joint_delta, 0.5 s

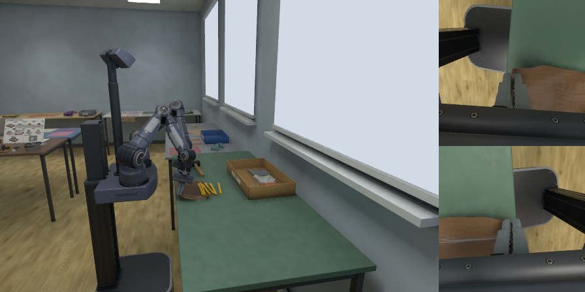R joints -58 74 -71 125 -119 -57 42, 305 -168 53, -25 -1 -97, -97 -1 25, 2. L joints 6 52 31 120 -52 50 -22, 307 77 50, -25 0 -97, 97 1 -25, 3. Torso joints 595. Base. Camera 260 -1587 688, 19 95 -25, 98 -19 0

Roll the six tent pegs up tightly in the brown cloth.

R506506506496496494503498 L501506498501501498500497 B500500500
